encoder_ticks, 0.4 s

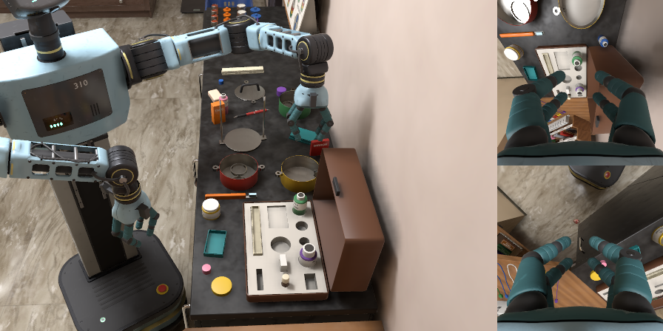R joints 111 9 -115 93 111 -69 -38, 434 18 143, 0 0 -100, -39 92 0, 24, tips 19 -20 131, 19 20 131, -19 20 131, -19 -20 131. L joints 120 82 -104 84 -82 95 59, 465 500 267, 18 -11 -98, 55 83 1, 40, tips 19 28 131, 19 -28 131, -19 -28 131, -19 28 131. Torso joints 710. Base. Camera 1172 -141 1013, -62 40 -68, 54 84 0
3313,2154,743,3101,3315,1261,1616,24,19,-20,131,19,20,131,-19,20,131,-19,-20,131,3408,2984,869,3007,1120,3130,2723,40,19,28,131,19,-28,131,-19,-28,131,-19,28,131,710,0,0,2048

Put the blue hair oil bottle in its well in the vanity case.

3314,2155,744,3101,3316,1260,1615,24,19,-21,131,19,20,131,-19,20,131,-19,-20,131,3378,2941,765,2791,1170,3014,2561,40,19,28,131,19,-28,131,-19,-29,131,-19,29,131,709,0,0,2048
